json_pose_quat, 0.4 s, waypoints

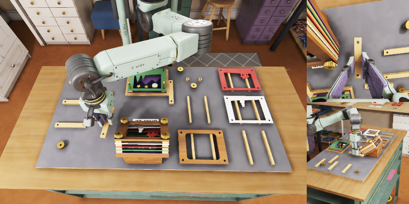R 680 -269 933, 1 -1 -100, -36 -93 1, 17. Base. Camera 997 -160 1508, -52 10 -85, 22 98 -2
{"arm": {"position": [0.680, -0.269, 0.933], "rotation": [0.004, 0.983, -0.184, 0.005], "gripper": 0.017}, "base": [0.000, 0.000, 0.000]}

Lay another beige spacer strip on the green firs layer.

{"arm": {"position": [0.545, -0.189, 0.984], "rotation": [0.000, 0.991, -0.134, 0.000], "gripper": 0.012}}
